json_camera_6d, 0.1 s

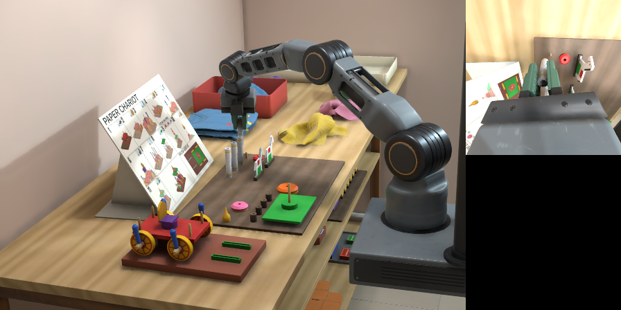R 22 -94 2244, 7 79 60, 99 2 -14, 15. Base. Camera 815, -5 -94 -35
{"arm": {"position": [0.022, -0.094, 2.244], "rotation": [0.120, -0.608, 0.785, 0.990, 0.017, -0.139], "gripper": 0.015}, "base": [0.000, 0.000, 0.000]}

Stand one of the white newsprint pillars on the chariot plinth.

{"arm": {"position": [-0.016, -0.098, 2.216], "rotation": [0.058, -0.630, 0.775, 0.998, 0.012, -0.064], "gripper": 0.012}, "base": [0.000, 0.000, 0.000]}
